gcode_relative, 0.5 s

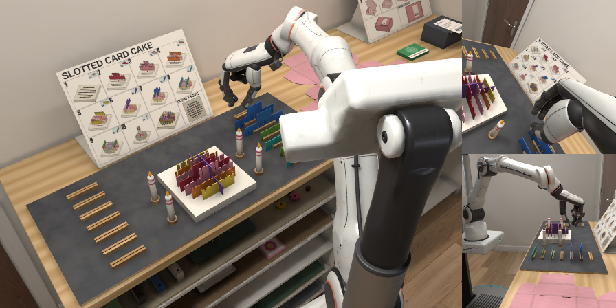R 735 -126 160, 7 8 -99, 79 60 11, 16, tips 22 48 177, 34 85 178, 9 85 178, -14 57 94, -30 55 85. Base. Camera -227 401 914, 67 -34 -66, -49 -87 -4

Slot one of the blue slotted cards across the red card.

G91 G1 X39.9 Y-60.7 Z-18.5 A-0.5 B0.2 C-19.8 S16.2
